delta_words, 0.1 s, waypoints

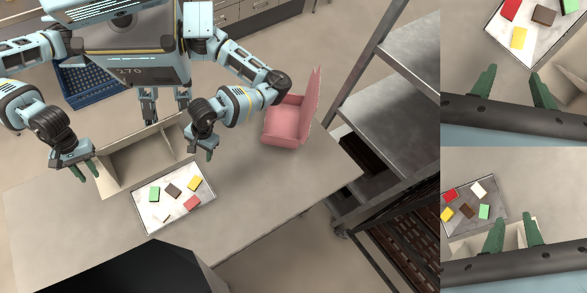R -431 749 304, 15 92 -36, -92 0 -39, 30. L -88 828 416, -10 98 -16, -84 0 54, 54. Base. Camera 1010, -2 88 47, 100 2 0

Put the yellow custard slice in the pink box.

R down 1 near 1 tipaway 0 L left 23 down 39 near 28 tipaway 0 B500500500
